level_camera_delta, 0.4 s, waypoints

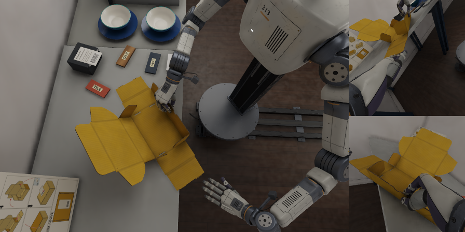R -12 892 335, 11 93 -34, -71 -17 -69, 0, tips 16 34 124, 22 47 124, 5 45 123, -13 47 121, -28 49 109. L 231 964 -22, -9 99 13, 81 14 -56, 28, tips 56 -104 74, 26 -140 102, 4 -153 102, -18 -145 98, -39 -120 89. Base. Camera 1728, 1 95 33, 100 -1 0

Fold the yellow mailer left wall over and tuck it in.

R489511493502500500500t503533485i496482491m500496498r500500500l500500500 L457529544504510497501t500500501i500497496m500500500r500500500l500498497 B500500500
